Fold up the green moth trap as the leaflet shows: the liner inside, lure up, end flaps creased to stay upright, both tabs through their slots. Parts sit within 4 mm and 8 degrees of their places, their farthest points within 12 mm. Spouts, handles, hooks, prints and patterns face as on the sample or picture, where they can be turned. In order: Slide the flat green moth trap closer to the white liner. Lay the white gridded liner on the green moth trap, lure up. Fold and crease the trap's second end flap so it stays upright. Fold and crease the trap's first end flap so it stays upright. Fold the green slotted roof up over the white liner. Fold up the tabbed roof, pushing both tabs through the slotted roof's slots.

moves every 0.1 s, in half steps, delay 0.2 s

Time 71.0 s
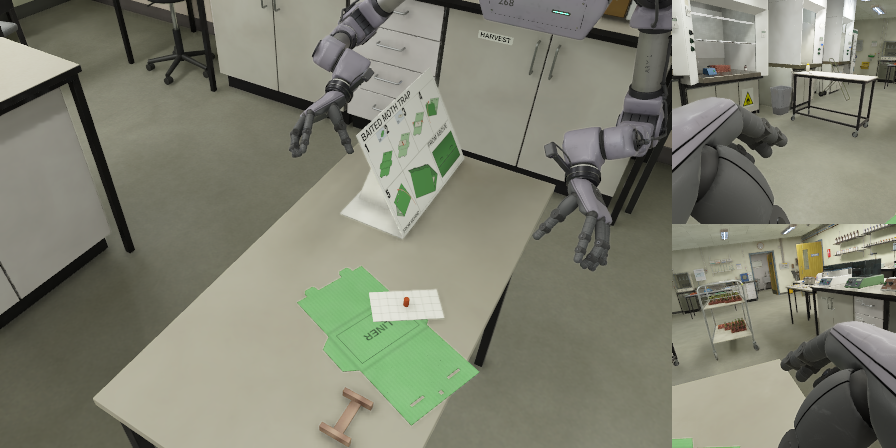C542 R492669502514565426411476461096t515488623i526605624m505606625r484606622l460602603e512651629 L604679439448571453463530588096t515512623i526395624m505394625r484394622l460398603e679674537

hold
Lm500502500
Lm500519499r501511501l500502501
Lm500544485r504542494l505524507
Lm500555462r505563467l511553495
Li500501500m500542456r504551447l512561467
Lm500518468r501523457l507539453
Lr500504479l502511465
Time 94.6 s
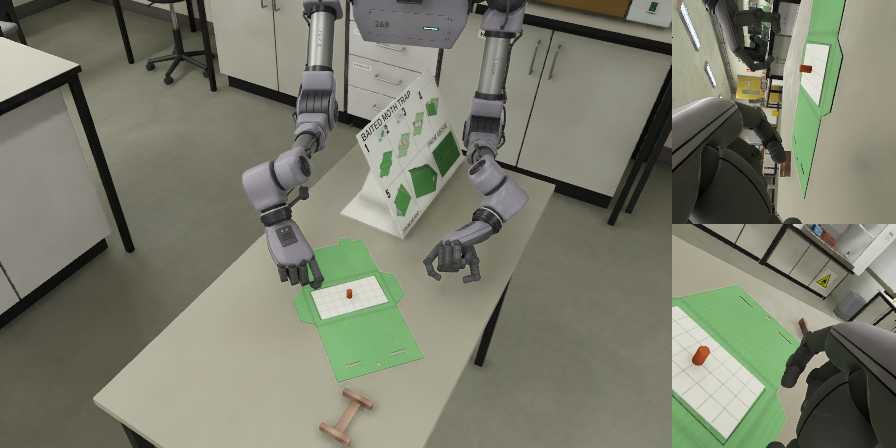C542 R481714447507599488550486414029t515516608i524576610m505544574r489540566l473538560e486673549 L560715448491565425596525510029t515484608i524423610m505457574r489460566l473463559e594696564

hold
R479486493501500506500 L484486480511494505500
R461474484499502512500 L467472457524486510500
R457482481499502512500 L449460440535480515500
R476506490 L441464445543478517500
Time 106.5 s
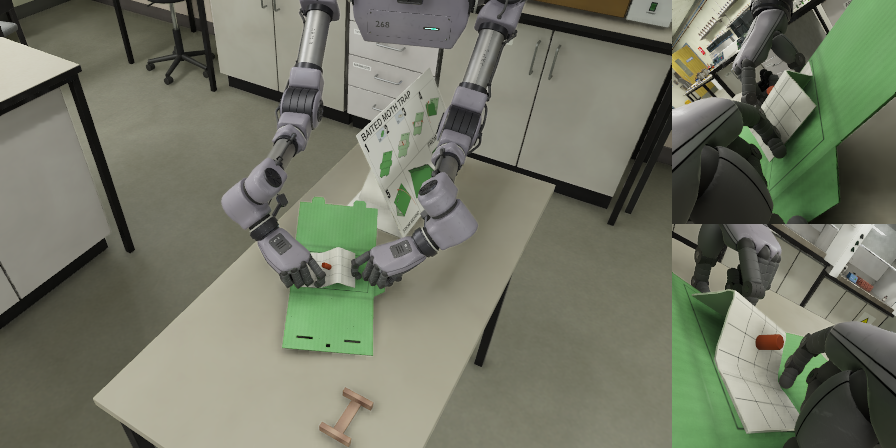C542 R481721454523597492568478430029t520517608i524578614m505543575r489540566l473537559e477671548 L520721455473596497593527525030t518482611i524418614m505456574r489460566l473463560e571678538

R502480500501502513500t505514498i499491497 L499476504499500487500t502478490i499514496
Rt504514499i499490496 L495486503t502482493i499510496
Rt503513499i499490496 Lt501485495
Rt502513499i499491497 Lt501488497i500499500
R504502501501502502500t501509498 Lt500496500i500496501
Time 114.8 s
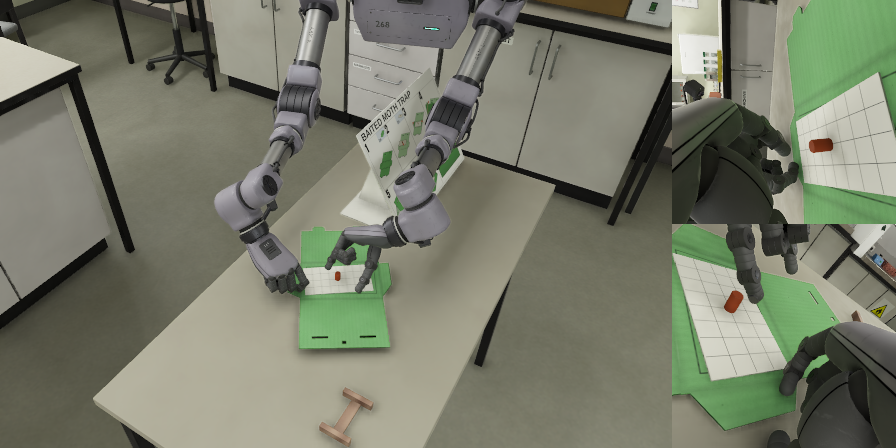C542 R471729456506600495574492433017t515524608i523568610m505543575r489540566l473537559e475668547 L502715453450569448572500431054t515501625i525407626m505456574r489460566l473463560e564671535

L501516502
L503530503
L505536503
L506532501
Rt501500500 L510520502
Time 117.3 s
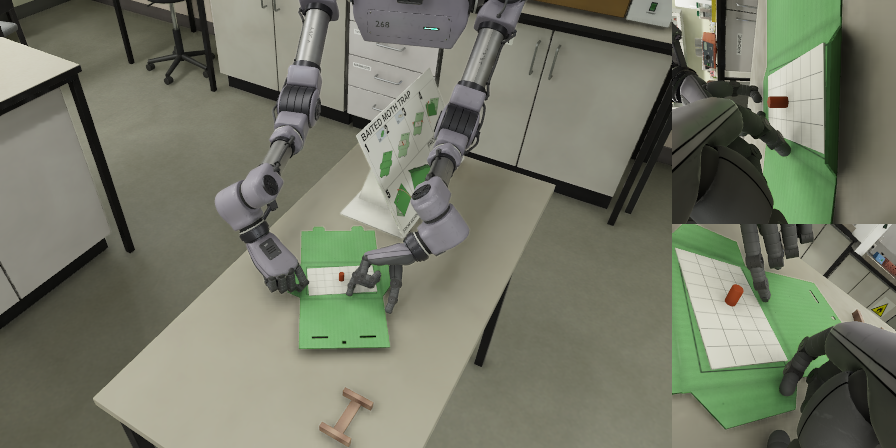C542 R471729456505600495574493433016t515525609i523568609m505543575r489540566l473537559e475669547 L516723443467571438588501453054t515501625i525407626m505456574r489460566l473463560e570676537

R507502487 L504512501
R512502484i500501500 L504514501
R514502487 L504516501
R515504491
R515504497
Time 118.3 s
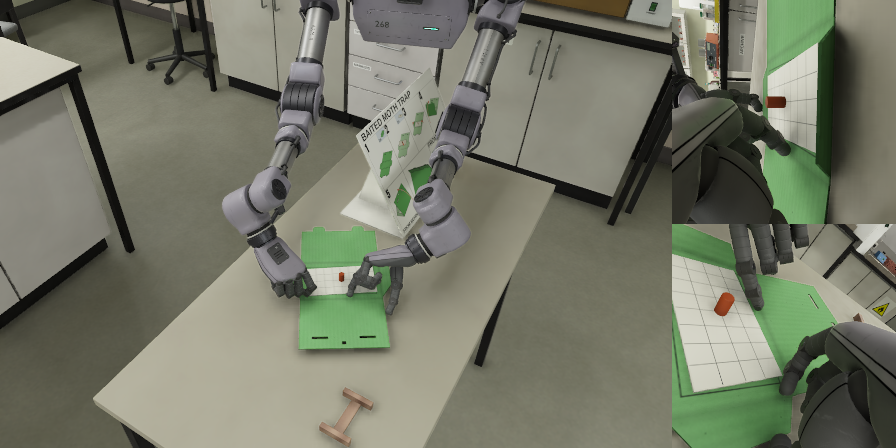C542 R475729453502600497574496433018t513523609i523569609m505543575r489540566l473537559e478664543 L516724443465570438588502453054t515501625i525407626m505456574r489460566l473463560e571676537

R512484503497502495500t505503499 Li500502500
R511484505489502487500t506505498 L503514503
R513484505487500485500
R511492505492500490500
Rt504505498
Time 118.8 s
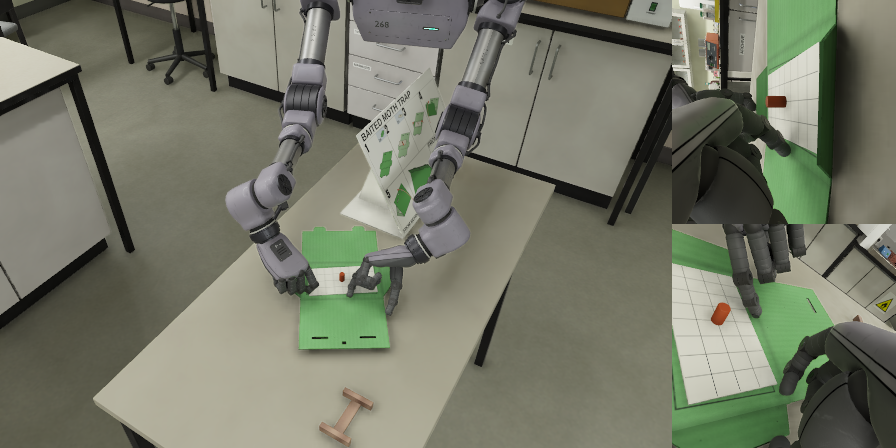C542 R476726453503600496573495432019t514522609i523569609m505543575r489540566l473537559e479666544 L516724443465570438588502453054t515501625i525407625m505456574r489460566l473463560e571676537

Li500502501
Rt503504499
Rt502503500
Rt501502501
hold
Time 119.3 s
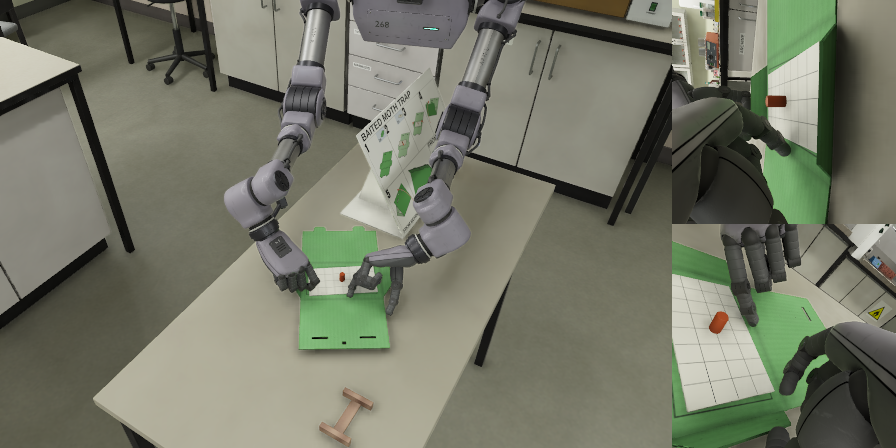C542 R477725453506600494573491433016t518526607i523569609m505543575r489540566l473537559e479668546 L516724443465570438588502453054t515501625i525407626m505456574r489460566l473463560e571676537

R508502502499500496500t500501501
R514498503499500487500
R518496502500502482500t500502501
R522496503500502482500t500502501
R524500504500500484500 Li500502500
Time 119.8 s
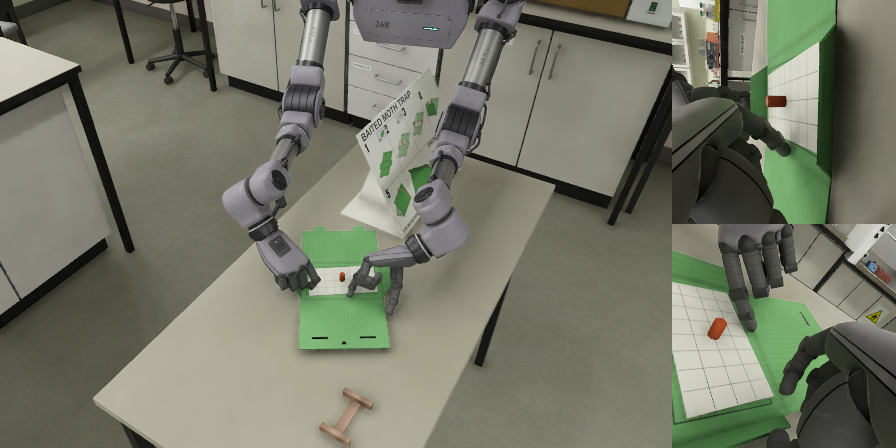C542 R478724453511599493573487433016t516525608i523569609m505543575r489540566l473537559e478668546 L516724443465570438588502453054t515501625i525407626m505456574r489460566l473463560e571676537

R524504504499500485500
R520508503500500490500
R520510503499500494500
R518510502t500499500
R516512502500500500500
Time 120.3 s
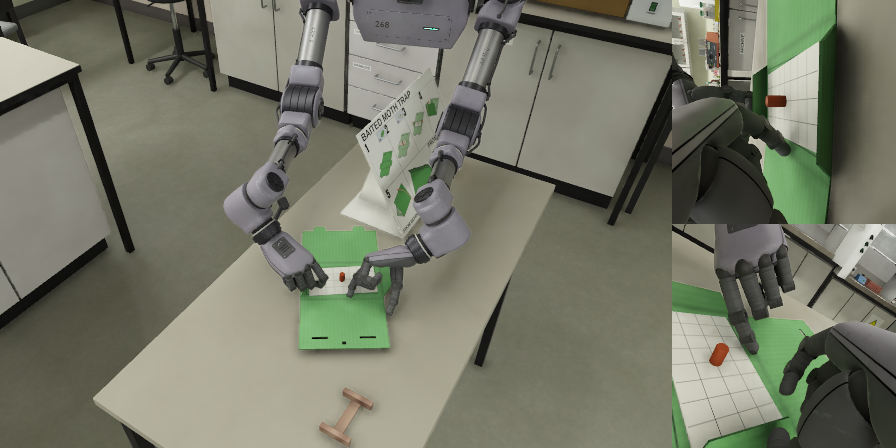C542 R484724453523597494571479432015t516526608i523569609m505543575r489540566l473537559e477668546 L516724443465570438589502454054t515501625i525406626m505456574r489460566l473463560e571676537

R512514503501500504500 Li500503500
R508514502
R505512503499500504500
R501508502499500504500
hold
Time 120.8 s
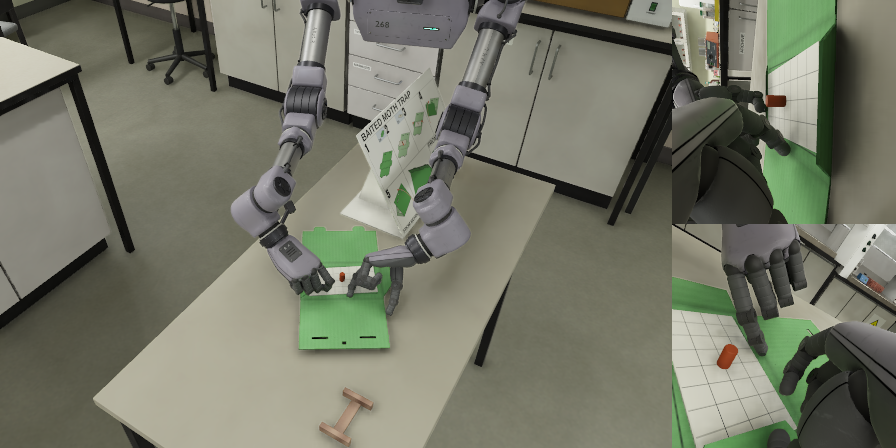C542 R486727453521598493571480433016t516525608i523569609m505543575r489540566l473537559e479668546 L516724443466570437589502454054t515501625i525406625m505456574r489460566l473463560e571676537

Rt499499501 Li500503501
hold
R503506503
Rt499498501
hold
hold
Rt499499502
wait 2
R499496504501500496500
R497484503500500492500
R489476502
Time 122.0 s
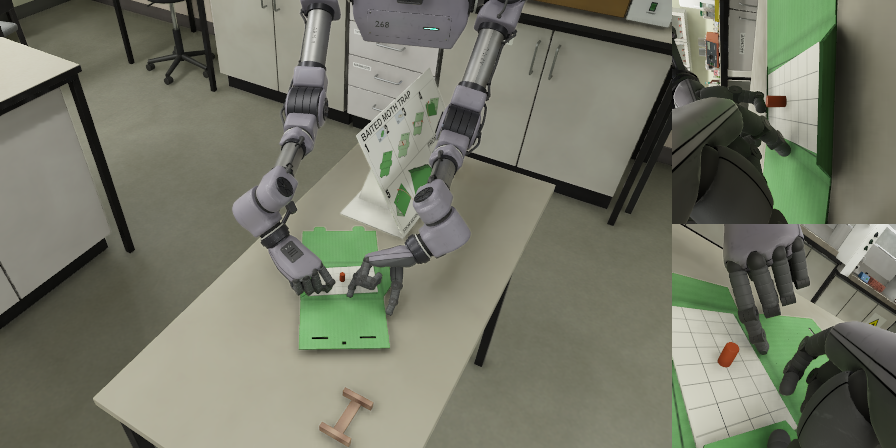C542 R487727453520598493571481433017t516525608i523569609m505543575r489540566l473537559e480669546 L516724443465570438589502454054t515501625i525407626m505456574r489460566l473463560e571676537

R485476503
R483474502501500502500
R483472502501500506500t501500499
R484472500499500512500t501501499
R487478501499500512500 Li500504501
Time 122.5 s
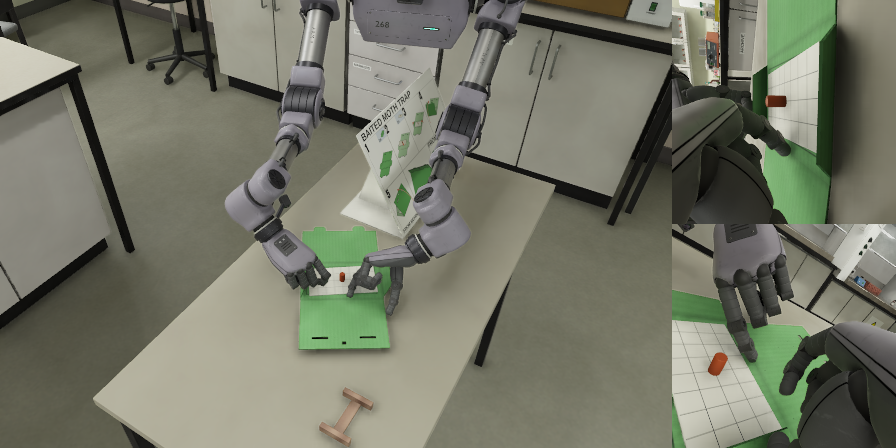C542 R484722453523597494571479433018t515524609i523569609m505543575r489540566l473537559e478669546 L516724443465570437589502454054t515501625i525406626m505456574r489460566l473463560e571676537

R494486501500500508500
hold
hold
R501502502
hold
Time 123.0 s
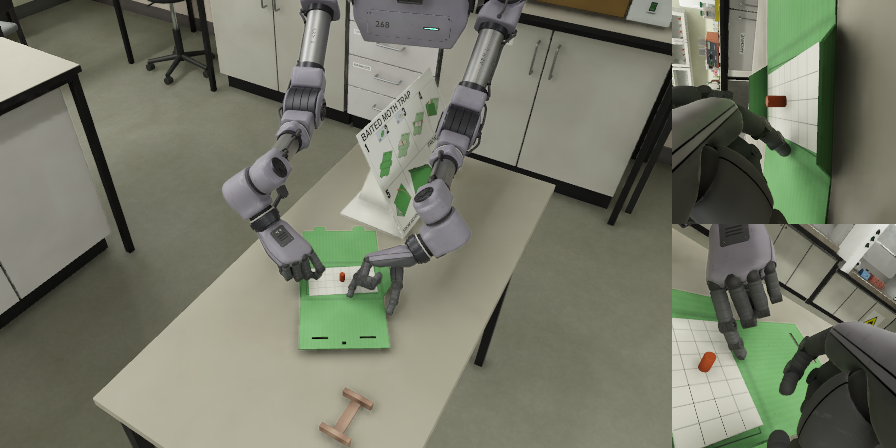C542 R481716453515599493572484433017t516524608i523569609m505543575r489540566l473537559e478669547 L516724443465570438589502454054t515501625i525407626m505456574r489460566l473463560e571676537

hold
R501502504
R503504505
Li500504500
hold
hold
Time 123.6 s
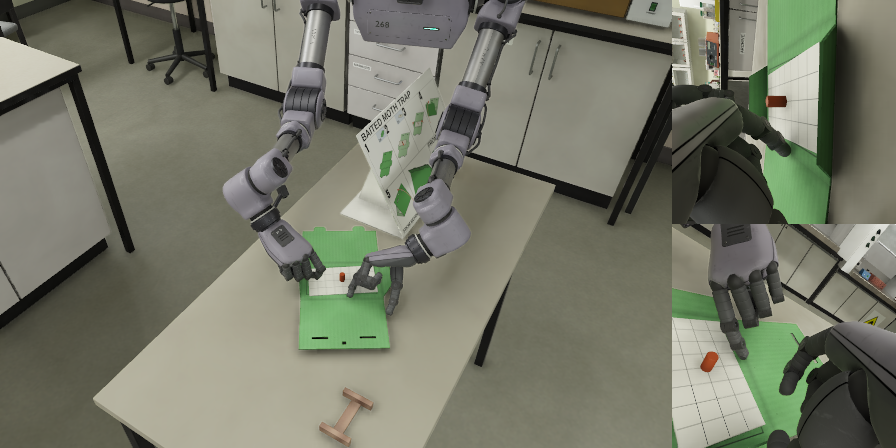C542 R481717453515599493572484433017t516525608i523569609m505543575r489540566l473537559e479670547 L516724443465570438589502454054t515501625i525407626m505456574r489460566l473463560e571676537

hold
R497504505 L503500503t500498500
R493508511 L503486503t500495498i500507496
R490514516 L501468502t500492493i499510491
R490518514 L500456502502500499500t500490489i500510487
R494522509 L504460507513494499500t500490486i500509488
R499524504500502500500 L511470515523488499500t500490490i499509493
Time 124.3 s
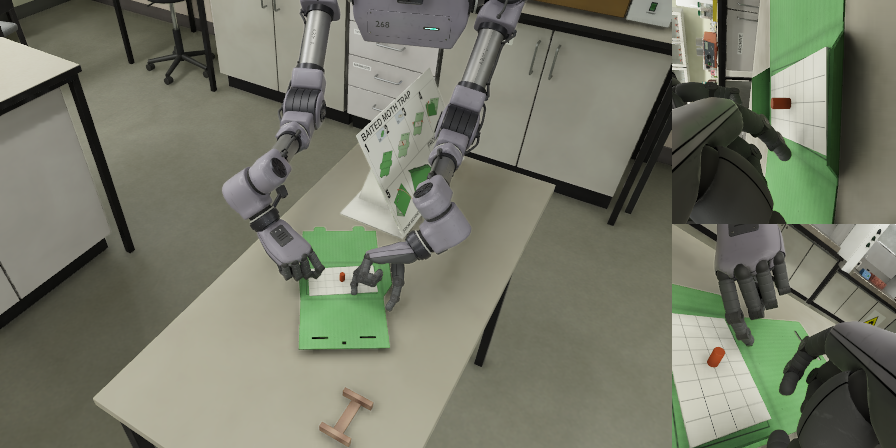C542 R480718455515599493572484433017t516525608i523569609m505543575r489540566l473537559e478671549 L517721444467571437589501454044t516495623i524415622m505456574r489460566l473463560e570676538

R501524502 L513484522531484499500t500490494i499509497
R501524502 L513496524533484500500t500489498i499510499
R500520500 L513500524533482500500t500494499i500505499
R500516498 L513502522531482499500t500497500i500505500
R500512498 L513502522533484500500
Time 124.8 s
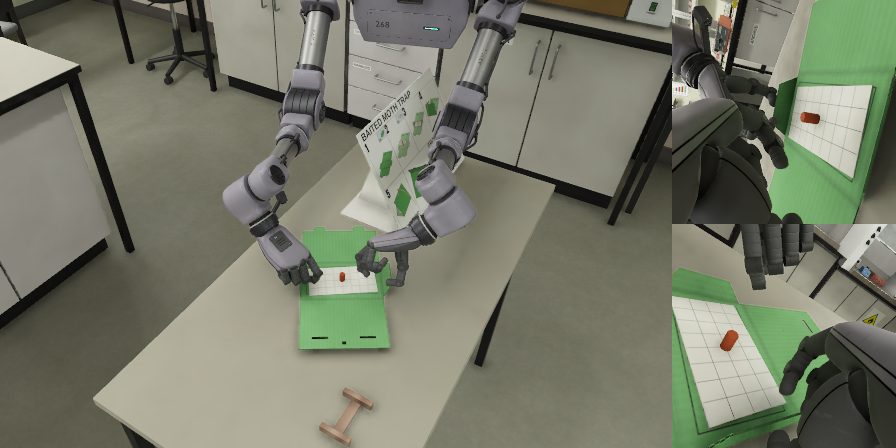C542 R480724456515599493572484432017t516525608i523569609m505543575r489540566l473537559e478673550 L519714448473582450593509464021t516479609i523430610m505456574r489460566l473463560e569677539

R502510500 L514504520533484500500t500499500
R502508500 L514502520533484500500t500498500
R502508500 L513504522533484500500t500497500
L515504522533484500500t500501500i500501500
R501508502 L515506522531484499500t500498499i500504498m500500499r500500499l500500499
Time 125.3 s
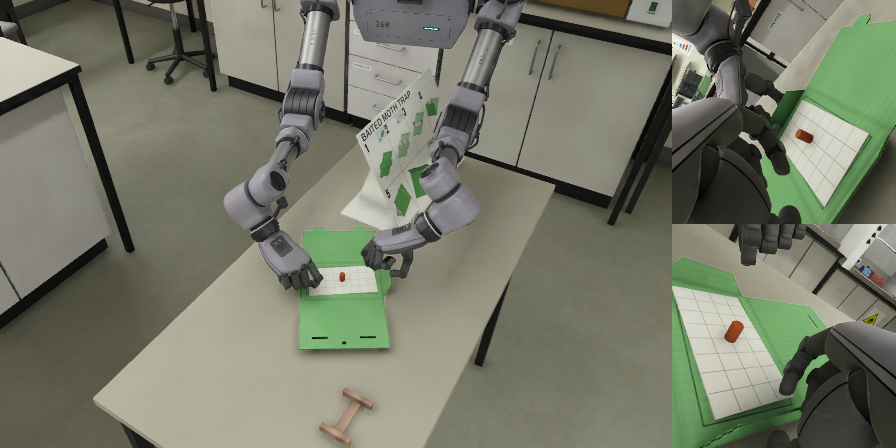C542 R480727456515599493572484432017t516525608i523569609m505543574r489540566l473537559e478672549 L523715454479594472597517482014t516475609i523435610m505456574r489460566l473463560e570678539

L515516522531484499500t500499500i500500499m500501500r500501500
L512528519529486499500t500499500i500501500m500500499r500500499
L507534512519490498500t500499500i500498501m500500501r500500501
Rm500501503 L503536505l500500501
L500526502
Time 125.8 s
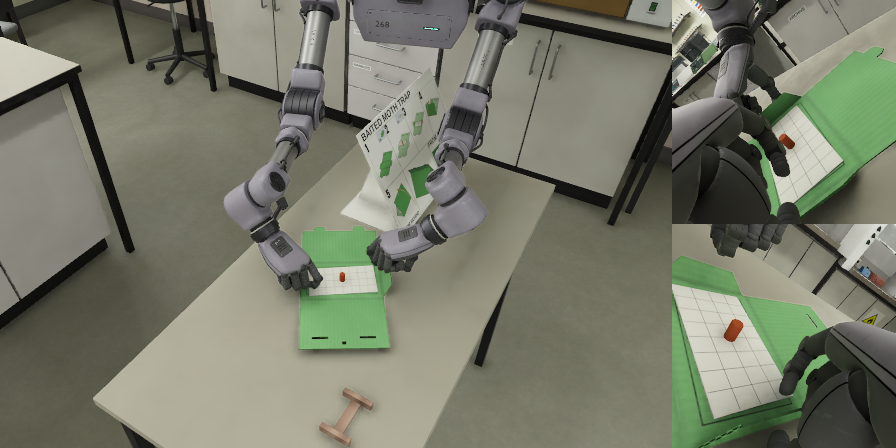C542 R480727456515599492572484432017t516525608i523569609m505543573r489540566l473537559e478672549 L526719461482598496598519501011t516473608i522437609m505457574r489460566l473463559e573678538

L500516500
Rm500501504 L500506500
Lm500500499
hold
hold
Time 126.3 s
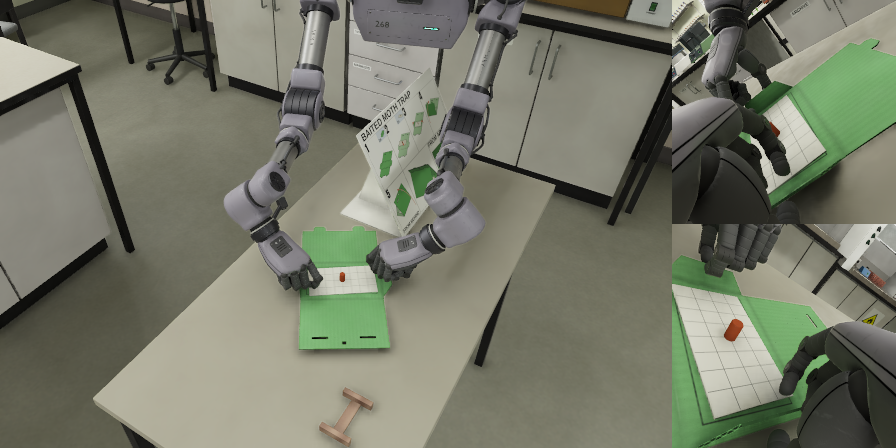C542 R480727456515599492572484432016t516525608i523569609m505543573r489540566l473537559e478672549 L526725462482598499598518504011t516472608i522436609m505457575r489460567l473463560e573678538

R506510501 L496500499
R510514502 L492500500
R510514502m500501504 L490500500
Rm500501505 L489500502
Rm500501506 L489498502
L489498502501500502500
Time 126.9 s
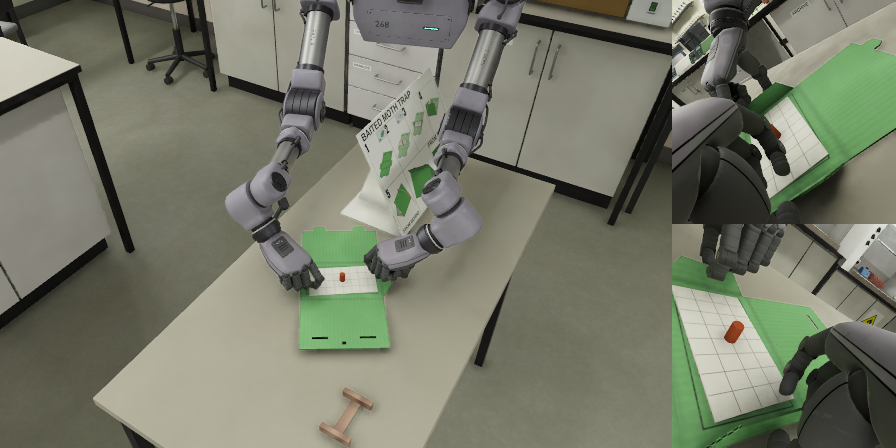C542 R481727456515599492572483432016t516525608i523569609m505543572r489540566l473537559e478672550 L525725461482598499598518504011t516472608i522436609m505457574r489460567l473463560e572678538

Rm500501507 L490498500t499499500
L490496500499500504500
L484496500498500508500t499498501
L484496500499500512500
L490498500
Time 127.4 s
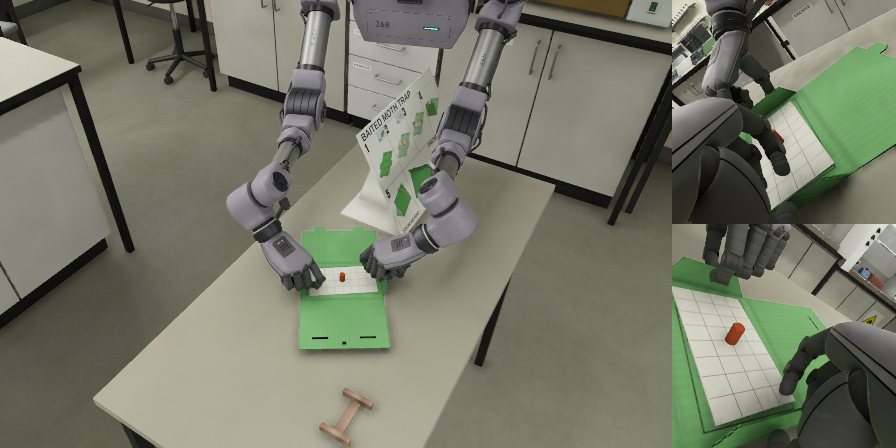C542 R481727456515598492572483432016t516525608i523569609m505543573r489540566l473537559e478673550 L522724461480598499598520504011t515472608i522436609m505457574r489460567l473463560e571677538

Rm500502507 Lt500499500
hold
Lt501499500
hold
hold
